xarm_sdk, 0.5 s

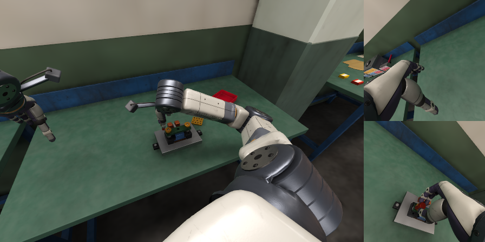R 459 -316 167, 3 -2 -100, 86 -51 3, 12, tips 15 33 124, 24 59 125, 6 60 124, -10 42 56, -22 42 51. L 625 -2 252, 0 0 -100, -100 0 0, 96, tips 15 12 123, 21 -106 124, 4 -106 125, -13 -107 122, -28 -104 102. Base. Head -46 43. Camera 108 -60 576, 51 -53 -68, -72 -69 0
right.set_servo_cartesian([459.3, -316.0, 166.7, 178.0, 0.2, 59.5])
right.set_gripper_position(105)
right.move_thumb(15.1, 33.1, 124.1)
right.move_index(24.4, 59.5, 124.8)
right.move_middle(6.2, 60.4, 124.4)
right.move_ring(-10.0, 42.2, 56.0)
right.move_little(-21.8, 41.9, 50.9)
left.set_servo_cartesian([625.0, -2.1, 252.1, 180.0, 0.1, -89.9])
left.set_gripper_position(850)
left.move_thumb(15.1, 12.0, 123.1)
left.move_index(21.1, -105.7, 124.2)
left.move_middle(4.0, -106.2, 125.3)
left.move_ring(-12.5, -106.9, 121.6)
left.move_little(-28.1, -104.4, 102.2)
base.move(0.0, 0.0, 0.0)
head.move(-46.0, 43.1)

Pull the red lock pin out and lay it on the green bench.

right.set_servo_cartesian([474.9, -206.4, 129.0, 178.2, 0.2, 52.6])
right.set_gripper_position(0)
right.move_thumb(16.8, 47.8, 119.6)
right.move_index(22.8, 52.3, 122.1)
right.move_middle(5.9, 53.8, 121.5)
right.move_ring(-10.5, 41.9, 56.5)
right.move_little(-21.1, 41.2, 51.3)
left.set_servo_cartesian([624.9, -2.1, 252.6, 180.0, 0.0, -90.0])
base.move(0.1, 0.1, 0.0)
head.move(-46.0, 43.0)
